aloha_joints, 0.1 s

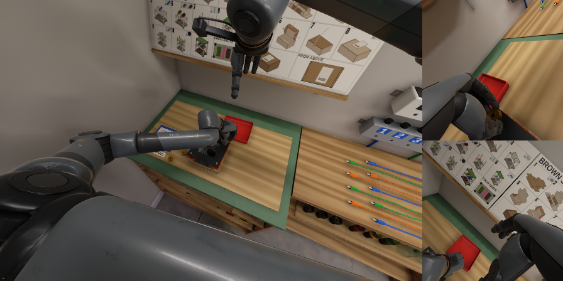R joints 96 44 -62 101 -111 94 -105, 503 50 453, 0 0 -100, 100 0 0, 96, tips 17 -13 122, 29 106 123, 6 107 125, -18 107 121. L joints 34 46 -62 107 29 -51 39, 540 58 105, -2 -1 -100, -84 55 1, 18, tips 16 -28 123, 25 -63 124, 6 -64 124, -13 -41 58. Torso joints 769. Base. Head 16 56. Camera 119 20 712, 54 15 -83, 28 -96 0
[0.587, 0.796, -1.088, 1.871, 0.507, -0.892, 0.681, 0.19, 0.016, -0.028, 0.123, 0.025, -0.063, 0.124, 0.006, -0.064, 0.124, -0.013, -0.041, 0.058, 1.669, 0.762, -1.077, 1.756, -1.937, 1.634, -1.841, 1.00, 0.017, -0.013, 0.122, 0.029, 0.106, 0.123, 0.006, 0.107, 0.125, -0.018, 0.107, 0.121, 0.769, 0.000, 0.000, 0.000, 0.279, 0.977]

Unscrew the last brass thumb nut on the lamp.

[0.478, 0.626, -1.025, 1.846, 0.157, -1.204, 1.128, 0.04, 0.019, -0.045, 0.119, 0.024, -0.055, 0.122, 0.006, -0.056, 0.122, -0.013, -0.041, 0.057, 1.669, 0.763, -1.077, 1.757, -1.938, 1.634, -1.840, 1.00, 0.017, -0.013, 0.122, 0.029, 0.106, 0.124, 0.006, 0.107, 0.125, -0.018, 0.107, 0.121, 0.769, 0.000, 0.000, 0.000, 0.280, 0.977]
